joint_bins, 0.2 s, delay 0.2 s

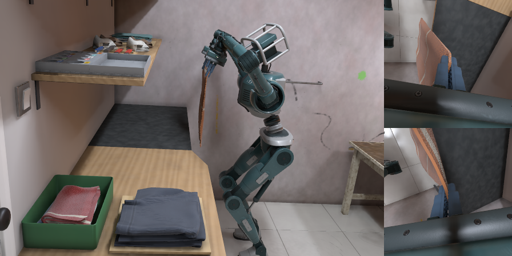R joints 146 36 -98 110 -60 92 -18, 366 -117 1186, 37 0 -93, 93 0 37, 4. L joints 141 37 -93 110 118 -96 -16, 367 120 1187, 37 0 -93, 93 1 37, 3. Torso joints 327. Base. Camera 566 2082 1516, -6 -95 -31, -100 5 6

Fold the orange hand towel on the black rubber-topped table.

117 124 120 120 111 118 122 14 118 126 120 120 111 138 119 0 128 128 128 128
